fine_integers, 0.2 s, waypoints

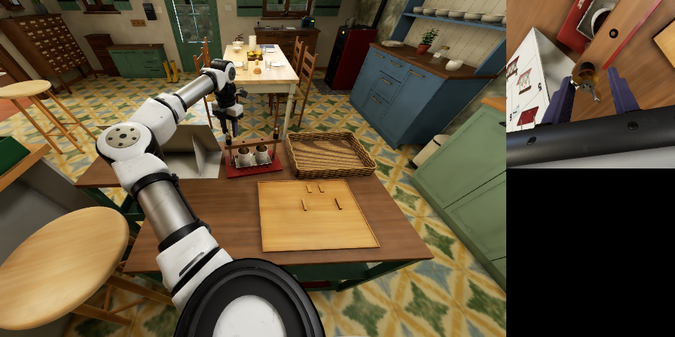R 835 67 208, -1 0 -100, -55 -84 0, 42. Base. Camera 250 -3 610, 68 -3 -73, -4 -100 0
83457,6651,20772,30098,-8990,-137,4186,0,0,0

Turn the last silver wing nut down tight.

83158,3011,20775,30757,-6250,-139,4186,-67,-24,-5
